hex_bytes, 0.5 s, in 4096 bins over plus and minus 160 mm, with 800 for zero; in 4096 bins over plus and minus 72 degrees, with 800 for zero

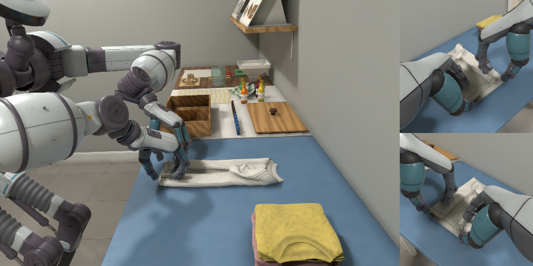R -121 438 818, 0 97 24, 97 -5 22, 35, tips 21 31 153, 30 86 154, 6 86 154. L -118 436 920, -2 97 -25, -95 6 30, 35, tips 21 -30 153, 30 -85 154, 6 -86 155. Base. Camera 479, -2 37 93, 100 5 0

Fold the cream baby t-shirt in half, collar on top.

7C081789A800800800B538008008008008008008008008007BB7EA8AC800800800B51800800800800800800800800800800800800
